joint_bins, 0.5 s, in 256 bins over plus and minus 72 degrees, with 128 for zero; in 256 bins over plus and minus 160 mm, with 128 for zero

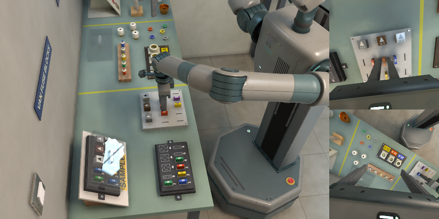R joints -3 116 18 103 119 -97 19, 437 -540 299, 0 0 -100, 0 100 0, 128. L joints 108 -10 -115 81 -67 66 62, 543 -177 37, 0 0 -100, -35 -94 0, 22. Torso joints 641. Camera 968 679 1174, -29 -57 -77, -89 46 -1

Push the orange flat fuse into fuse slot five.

128 128 128 128 128 128 128 255 128 128 128 128 128 128 128 0 128
